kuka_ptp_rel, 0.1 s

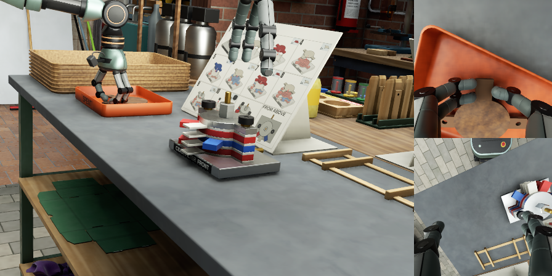R joints 43 -17 72 -13 -115 -84, 599 -108 230, 0 0 -100, 0 100 0, 126, tips 0 -75 146, 12 74 147, -12 74 147. L joints 0 41 79 42 -82 -56, 406 509 17, 0 -1 -100, -66 75 0, 21, tips 0 21 130, 12 -17 131, -12 -17 131. Torso joints 813. Base. Camera 367 -870 317, 21 94 -27, 98 -20 9

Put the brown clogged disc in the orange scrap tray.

L: PTP_REL {A1 0.09, A2 -0.27, A3 -0.38, A4 -0.24, A5 0.23, A6 -0.20}
L: GRIP(19.8)
L: SET_thumb({thumb_x 0.0, thumb_y 5.0, thumb_z 2.0})
L: SET_index({index_x 0.0, index_y -4.0, index_z 1.0})
L: SET_middle({middle_x 0.0, middle_y -4.0, middle_z 1.0})
